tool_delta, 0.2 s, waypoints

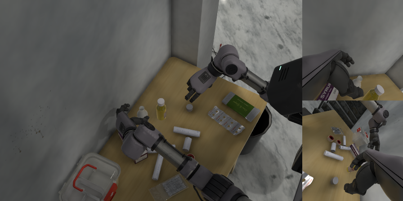R 130 1469 951, -26 95 17, -72 -7 -69, 50, tips 15 14 124, 23 79 126, 5 80 125, -11 40 66, -27 37 59. L -108 1426 842, 42 59 69, 85 0 -52, 76, tips 15 -1 124, 25 -92 125, 5 -92 125, -11 -40 66, -27 -37 60. Base. Camera 1600, -3 85 53, 100 4 0

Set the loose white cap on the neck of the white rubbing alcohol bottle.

R506499519500500500499t500500500i500500500m500500500r500500501l500500500 L484500512500500500499t500500500i500499500m500501500r500500499l500500500
